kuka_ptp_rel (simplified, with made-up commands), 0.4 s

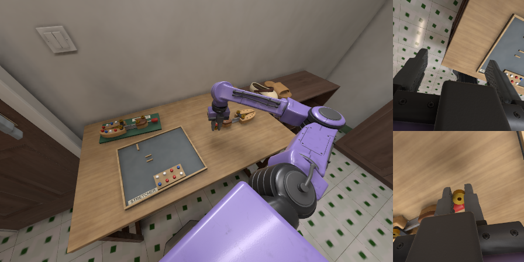R joints 108 92 73 117 -53 -111 -84, 407 -419 90, 0 1 -100, 56 83 0, 20. L joints 142 9 18 56 17 -108 44, 600 240 316, 0 0 -100, 0 -100 0, 94. Torso joints 637. Base. Head -39 49. Camera 111 -49 590, 51 -41 -75, -63 -78 0

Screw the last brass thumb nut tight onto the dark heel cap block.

R: PTP_REL {A1 -1.61, A2 1.06, A3 0.04, A4 -11.05, A5 -2.21, A6 2.01, A7 -31.95}
R: GRIP(0.0)
L: PTP_REL {A1 0.00, A2 0.11, A3 -0.08, A4 0.55, A5 -0.39, A6 0.73, A7 -0.32}
SET_torso({t1 3.0})
